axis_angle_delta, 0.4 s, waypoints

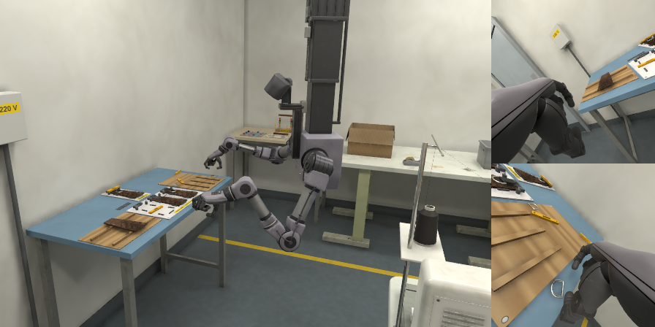R 526 -627 41, 3 0 -100, 99 -14 3, 27, tips 16 17 108, 23 75 110, 5 43 74, -11 40 66, -27 38 59. L 549 301 132, 47 0 -88, -88 0 -47, 23, tips 15 -20 108, 23 -72 109, 5 -44 74, -11 -40 66, -27 -37 60. Base. Camera 447 1755 773, -5 -96 -28, -100 5 1

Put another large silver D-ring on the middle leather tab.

right position: -0.1 -0.1 -5.2; rotation: 0.31 0.44 -0.84 0.9; gripper: 2.7; thumb: 0.0 0.0 0.0; index: 0.0 0.0 0.0; middle: 0.0 0.0 0.0; ring: 0.0 0.0 0.0; little: 0.0 0.0 -0.1
left position: 0.0 0.0 0.0; gripper: 2.3; thumb: 0.0 0.0 0.0; middle: 0.0 0.0 0.0; ring: 0.0 0.0 -0.1; little: 0.0 0.0 0.0
base: 0.0 0.0 0.0
